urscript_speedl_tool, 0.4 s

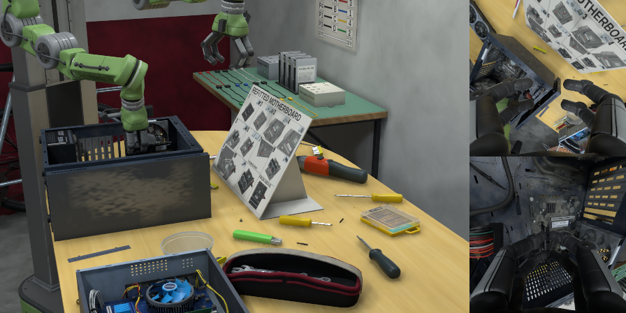R -288 600 1766, -6 92 38, -30 -38 87, 1, tips 18 -8 146, 18 9 146, -18 9 147, -18 -8 147. L -29 376 1764, -12 99 8, 83 15 -54, 42, tips 18 29 131, 18 -29 131, -18 -29 130, -18 29 131. Base. Camera 759, -1 34 94, 100 2 0

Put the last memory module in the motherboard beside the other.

speedl(in_tool([-0.028, -0.022, 0.082, -0.10, 0.08, 0.08]), a=5) # right
rq_move(255) # right
set_thumb([0.000, 0.000, 0.000]) # right
set_index([0.000, 0.000, 0.000]) # right
set_middle([0.000, 0.000, 0.000]) # right
set_ring([0.000, 0.000, 0.000]) # right
speedl(in_tool([0.000, 0.000, -0.001, 0.00, 0.00, 0.00]), a=5) # left
rq_move(169) # left
set_thumb([0.000, 0.000, 0.000]) # left
set_index([0.000, 0.000, 0.000]) # left
set_middle([0.000, 0.000, 0.000]) # left
set_ring([0.000, 0.000, 0.000]) # left
set_base([0.000, 0.000, 0.000])
